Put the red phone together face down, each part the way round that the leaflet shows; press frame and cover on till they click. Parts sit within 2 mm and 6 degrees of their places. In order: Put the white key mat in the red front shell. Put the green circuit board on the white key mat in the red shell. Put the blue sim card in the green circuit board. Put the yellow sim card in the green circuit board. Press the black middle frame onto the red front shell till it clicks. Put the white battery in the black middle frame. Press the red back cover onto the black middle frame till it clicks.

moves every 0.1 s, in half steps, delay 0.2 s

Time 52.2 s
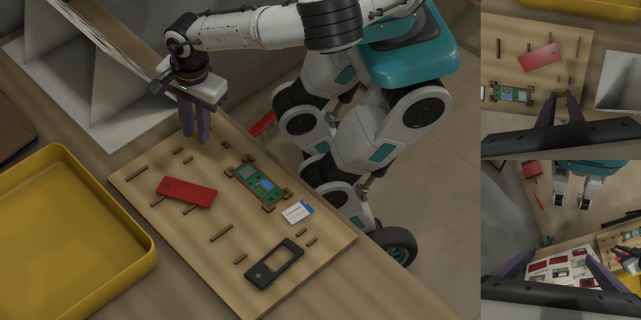C553 R455741573500600500524500403128e465701643 L472803496499600500408499539024e529696463

L530500474500406500500
L528500476500406500500
L528500476500406500500
L528500476500406498500e529498488
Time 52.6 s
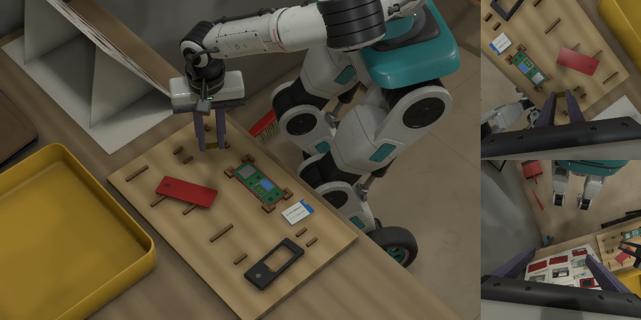C553 R455741573500600500524500403128e465701643 L479803490499600500405499469024e536693461

L526500476500408498500e531502486
L528500476500408498500
L528500476500406500500
L530500474500406500500
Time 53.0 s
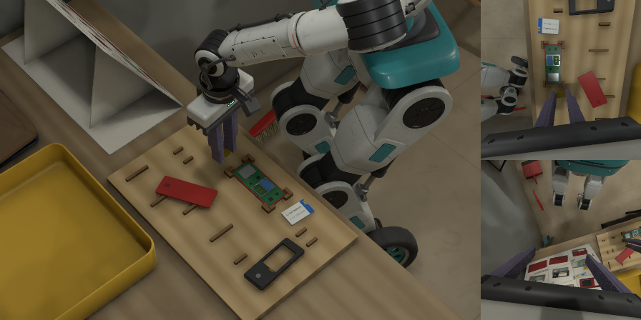C553 R455741573500600500524500403128e465701643 L485803484500600500448500415024e543692458

L532500472500406500500
L536502469500408498500
L540508467500412498500e528484502
L542516465500422498500
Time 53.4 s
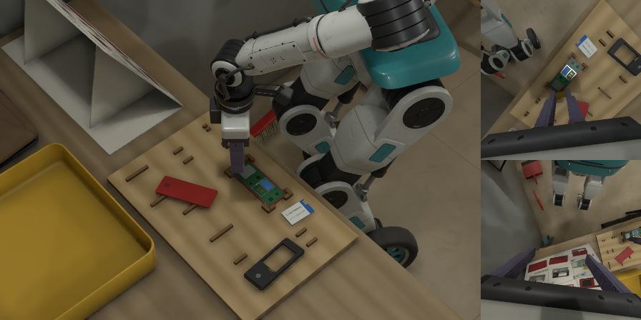C553 R455741573500600500524500403128e465701643 L492803479499600500517500401024e550690457

L532528472498446500500
L521538482498470500500
L509530491498486498500
L502516498500496500500
